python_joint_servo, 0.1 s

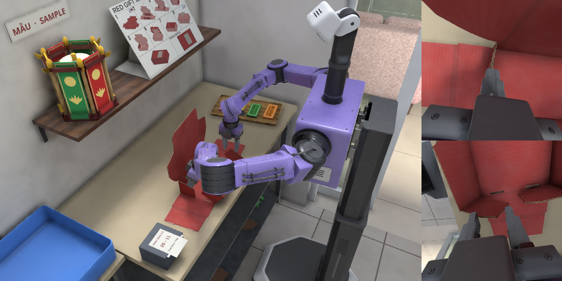R joints 79 28 89 106 -68 -105 20, 430 -36 906, 0 0 -100, 100 3 0, 44. L joints 110 51 47 118 -100 -60 92, 502 211 880, 38 -1 -92, -2 -100 0, 0. Torso joints 775. Base. Camera -45 1104 1947, 35 -69 -63, -91 -42 -3
right.servo_j([1.373, 0.492, 1.559, 1.850, -1.184, -1.839, 0.348])
right.gripper.move(0.044)
left.servo_j([1.924, 0.888, 0.813, 2.062, -1.751, -1.055, 1.612])
left.gripper.move(0.000)
torso.move(0.775)
base.move(0.000, 0.000, 0.000)

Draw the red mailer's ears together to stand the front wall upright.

right.servo_j([1.349, 0.464, 1.578, 1.763, -1.200, -1.839, 0.273])
left.servo_j([1.918, 0.883, 0.812, 2.052, -1.746, -1.051, 1.605])
